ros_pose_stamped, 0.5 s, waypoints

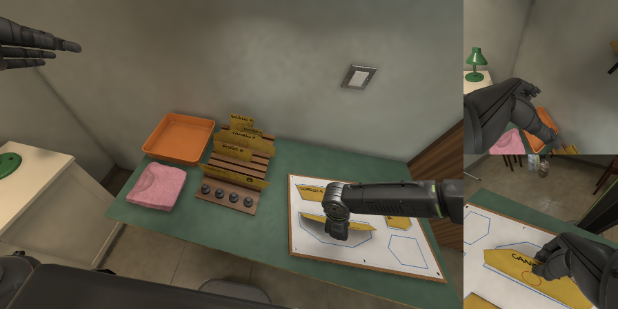R 384 -335 901, 45 -48 -75, -85 2 -52, 1, tips 13 31 105, 19 45 105, 6 44 105, -8 36 47, -18 35 42. L 403 326 1435, 77 -45 -46, -45 -89 11, 81, tips 13 10 103, 18 -89 104, 3 -89 105, -11 -90 102, -24 -88 86. Base. Camera 127 12 1558, 61 9 -79, 15 -99 0
right_pose: {position: {x: 0.3841, y: -0.3354, z: 0.9009}, orientation: {x: -0.604, y: 0.715, z: -0.351, w: 0.018}}
right_gripper: {position: 0.0013}
right_thumb: {thumb_x: 0.0127, thumb_y: 0.0309, thumb_z: 0.1046}
right_index: {index_x: 0.0194, index_y: 0.0451, index_z: 0.1055}
right_middle: {middle_x: 0.0061, middle_y: 0.0445, middle_z: 0.1050}
right_ring: {ring_x: -0.0082, ring_y: 0.0356, ring_z: 0.0467}
right_little: {little_x: -0.0184, little_y: 0.0350, little_z: 0.0424}
left_pose: {position: {x: 0.4027, y: 0.3257, z: 1.4355}, orientation: {x: 0.838, y: -0.172, z: 0.491, w: 0.166}}
left_gripper: {position: 0.0806}
left_thumb: {thumb_x: 0.0126, thumb_y: 0.0103, thumb_z: 0.1033}
left_index: {index_x: 0.0178, index_y: -0.0890, index_z: 0.1043}
left_middle: {middle_x: 0.0033, middle_y: -0.0895, middle_z: 0.1053}
left_ring: {ring_x: -0.0106, ring_y: -0.0901, ring_z: 0.1021}
left_little: {little_x: -0.0236, little_y: -0.0879, little_z: 0.0857}
base: {forward: 0.0000, left: 0.0000, turn_left: 0.000}

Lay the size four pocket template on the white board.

right_pose: {position: {x: 0.3841, y: -0.3356, z: 0.9010}, orientation: {x: -0.604, y: 0.715, z: -0.352, w: 0.018}}
right_gripper: {position: 0.0188}
right_thumb: {thumb_x: 0.0126, thumb_y: 0.0231, thumb_z: 0.1046}
right_index: {index_x: 0.0194, index_y: 0.0546, index_z: 0.1055}
right_middle: {middle_x: 0.0061, middle_y: 0.0544, middle_z: 0.1051}
right_ring: {ring_x: -0.0082, ring_y: 0.0339, ring_z: 0.0532}
right_little: {little_x: -0.0180, little_y: 0.0334, little_z: 0.0466}
left_pose: {position: {x: 0.4025, y: 0.3254, z: 1.4356}, orientation: {x: 0.838, y: -0.172, z: 0.491, w: 0.167}}
